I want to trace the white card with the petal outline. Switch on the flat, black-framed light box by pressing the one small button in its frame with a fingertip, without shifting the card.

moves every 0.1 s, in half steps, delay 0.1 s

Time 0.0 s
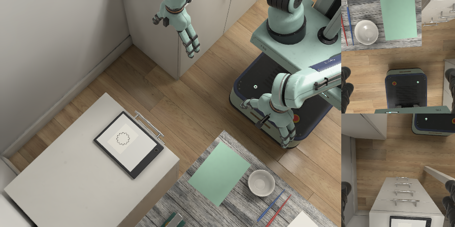C571 R504812429500600500572500431152t500408677i515590678m485590678e568759487 L577810345500600500428500569152t500592677i515409678m485409678e655763382

hold
R500500484497498501500
R500500462495496502500
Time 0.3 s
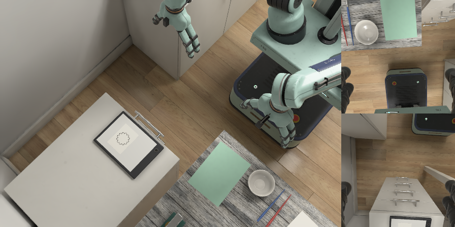C571 R504812428500600500572500431152t500408677i515590678m485590678e568759487 L577810345500600500428500569152t500592677i515409678m485409678e655763382

R501502430490494502500
R501504405485492503500
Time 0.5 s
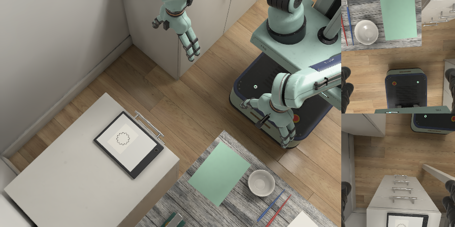C571 R503812423499600497574499432152t500408677i515590678m485590678e568760486 L577810345500600500428500569152t500592677i515409678m485409678e654763382

R499508391482492504500
R498512388482490504500
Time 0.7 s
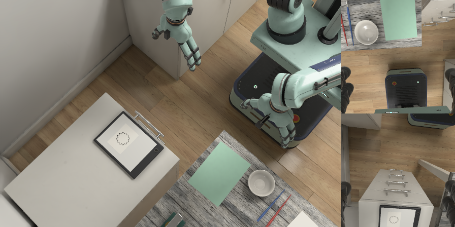C571 R504813412499600492576496435152t500408677i515590678m485590678e566761481 L577810345500600500428500569152t500592677i515409678m485409678e655763382

R499516386482490504500
R498520388482490504500
